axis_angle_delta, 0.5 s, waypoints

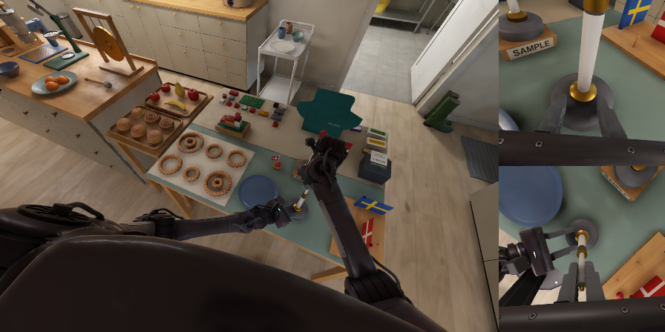R 505 -77 236, 0 0 -100, 62 -78 0, 8. L 483 -54 41, 60 -60 -53, -71 -71 0, 40. Base. Camera 120 24 845, 54 18 -82, 32 -95 0

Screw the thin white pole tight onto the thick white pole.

right position: 0.0 0.0 -0.1; rotation: 0.00 0.03 -1.00 5.3; gripper: 2.3
left position: -0.4 0.4 -1.4; rotation: 0.74 0.68 -0.01 2.3
base: 0.0 0.0 0.0
